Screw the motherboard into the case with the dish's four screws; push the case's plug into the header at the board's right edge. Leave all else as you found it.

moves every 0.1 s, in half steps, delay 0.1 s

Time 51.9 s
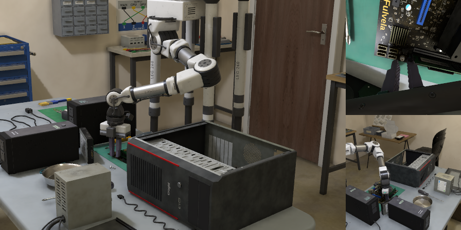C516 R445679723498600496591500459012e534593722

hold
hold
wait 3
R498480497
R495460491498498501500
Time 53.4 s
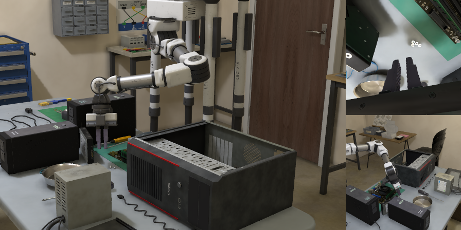C516 R434663695509596473599494513012e518590715

R459498392493426483500
R459496392490426483500
R459498397486430483500
R459498401483436482500
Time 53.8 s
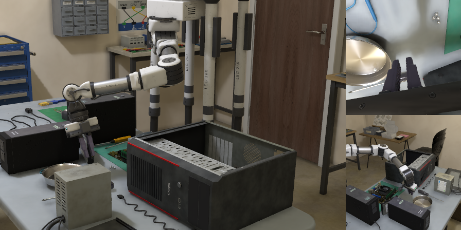C516 R427663676531592477583486554012e499590712

R465502416479442484500
R470508432478450485500
R476514442476456486500
R480524458475460489500
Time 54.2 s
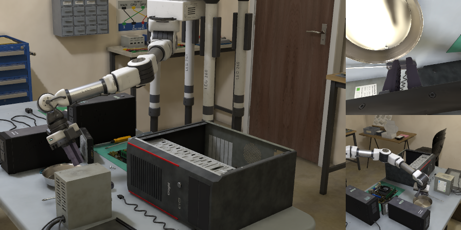C516 R420664661549585480554488583012e472591714

R489536476473462490500
R497534490479472491500
R501518497488486495500
R501504497
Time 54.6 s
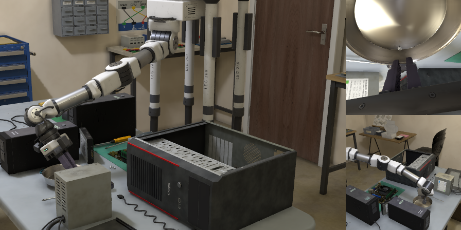C516 R418669656560578480533499595012e450597724

hold
hold
hold
R500502500
R502512499
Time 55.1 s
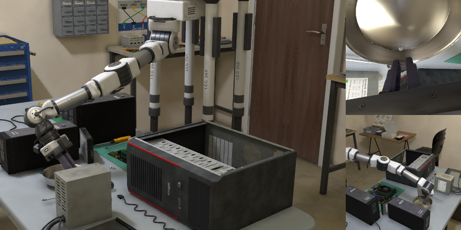C516 R419669656559578480533500594012e450597724

R503524498500502500500
R503530498
R502526499
R500514500
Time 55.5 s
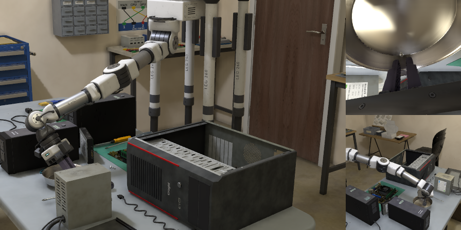C516 R419674656559578479534500594012e448600726

hold
hold
R500500500500500500497
hold
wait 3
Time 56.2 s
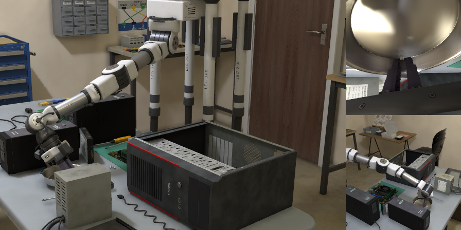C516 R419675656559578479534500594010e447600726

R500500500500500500497
hold
hold
hold
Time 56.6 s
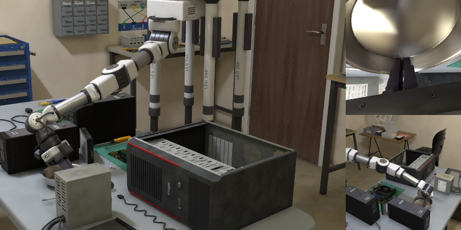C516 R419675656559578479534500594005e447600726

hold
R500502500500500500509
hold
Re497492499
hold
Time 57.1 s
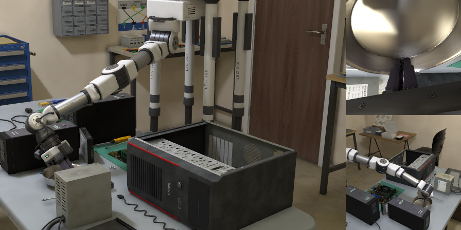C516 R419675656559578479534500594005e447599726

Re497486499
R500484504498498504500
R503460512493494508500
R512450525488486516500e594428439
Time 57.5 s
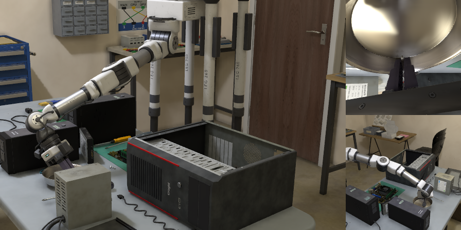C516 R419672657558579478532503595005e453593722

R524462537483478523500e607428445
R531476547481474527500e615444455
R534478552479470531500
R541476564475462540500
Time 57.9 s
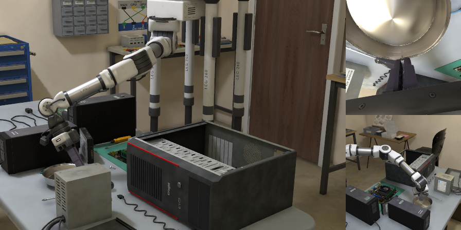C516 R423667664548584476518517597005e469583714

R551472577471452549500
R556472590475442556500
R559474595480436558500
R561480598494430557500e662512529
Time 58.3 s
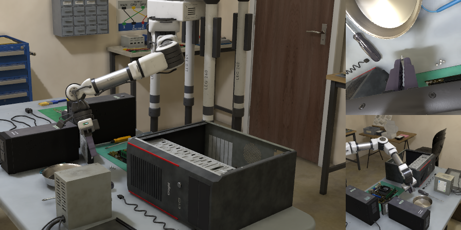C516 R433662680527592473477534591005e498576711

R562484600503426554500e658532542
R559486598516422548500
R557490594526424541500
R551494588534428531500
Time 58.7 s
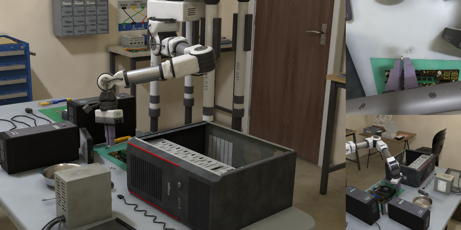C516 R445658699504599484427513567005e529580718

R548496583539430524500
R548498579542432517500
R549498578545434513500
R549502580547434510500e568548574
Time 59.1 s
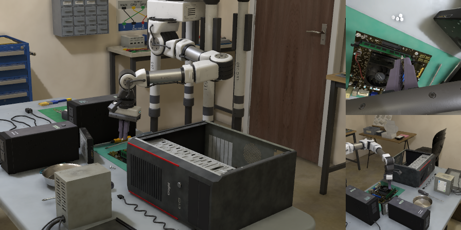C516 R455658716490599509404488525005e547589730

R549508580550434506500e565548580
R551520584549434502500e563546589
R553532587550436499500
R550542587549440497500
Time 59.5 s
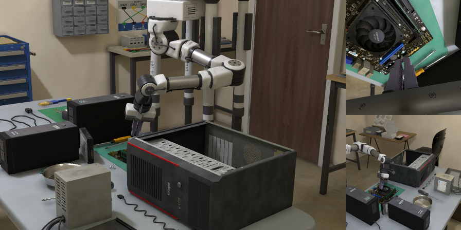C516 R466661735475590536406486469005e564600751

R548548579545446497500
R537546564533458497500
R526538545521472497500e522520561
R513522523512486497500e509514532
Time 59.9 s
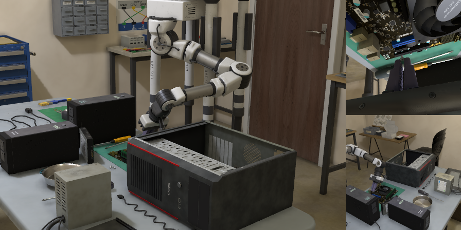C516 R473669748464581547419497442005e571605766

hold
hold
R500500500
hold
R498506501496500498500
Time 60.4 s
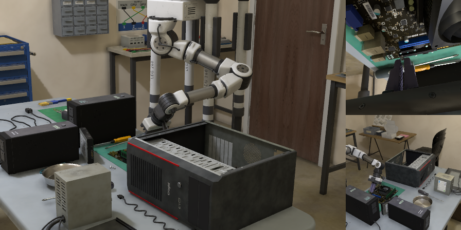C516 R474670749463579549421500439005e572606769

R494520501489500493500
R492528502488500491500
R496526500492500493500
R499516498
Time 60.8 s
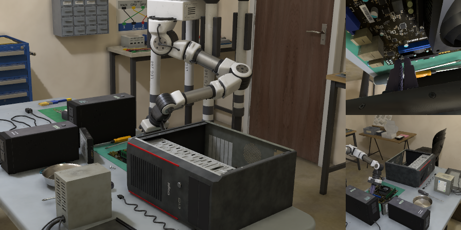C516 R473675750466584543421500439005e571606768

hold
R500502500
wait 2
R500502500
R500506500
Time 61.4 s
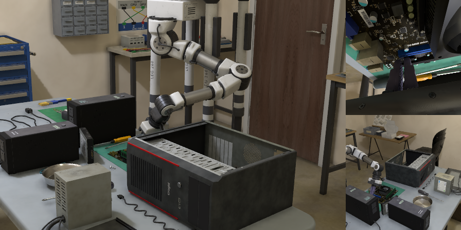C516 R473676750467584543421500439005e571607768

R500508500
R500508500
hold
hold
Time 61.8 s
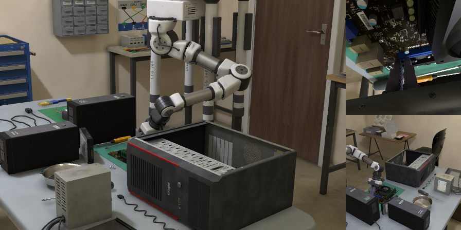C516 R473677750466584543421500439005e571607768

R500502500
hold
hold
R500502500500500500510
R500500500500500500507
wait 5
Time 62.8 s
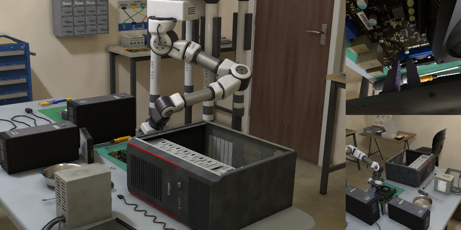C516 R473677750466584543421500439012e571607768

hold
hold
hold
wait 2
R500480500
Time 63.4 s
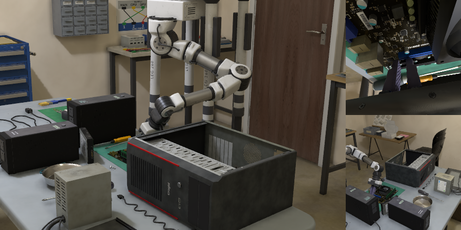C516 R473677750466584543421500439012e571607768

R500458496498502501500e506486499
R497436474484514505500e505474488
R495426447471528510500e500468477
R492422422457542513500e495460464
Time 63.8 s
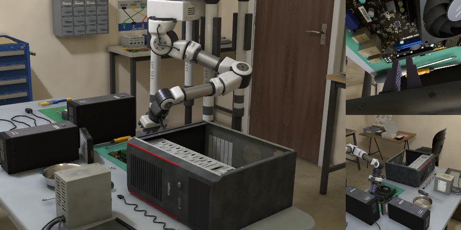C516 R473666745467587538416492446012e571602766

R491426404450550513500e492462458
R489430398446556510500
R488430396447558508500
R488430396447560505500
